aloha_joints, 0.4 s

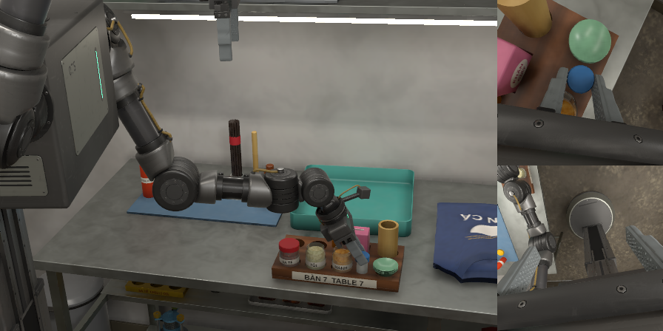R joints 157 -5 -119 99 -37 60 -154, 385 33 657, 0 0 -100, 0 -100 0, 110. L joints 19 -3 6 72 6 -61 -9, 633 282 73, 49 2 -87, 4 -100 0, 32. Torso joints 923. Base. Camera 531 -1203 1004, -9 90 -42, 100 8 -5
[0.333, -0.044, 0.099, 1.259, 0.104, -1.070, -0.163, 0.29, 2.743, -0.086, -2.075, 1.725, -0.654, 1.052, -2.686, 1.00, 0.923, 0.000, 0.000, 0.000]

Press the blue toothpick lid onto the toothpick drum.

[0.328, -0.046, 0.100, 1.245, 0.099, -1.027, -0.161, 0.20, 2.742, -0.087, -2.077, 1.722, -0.654, 1.053, -2.688, 1.00, 0.923, 0.000, 0.000, 0.000]
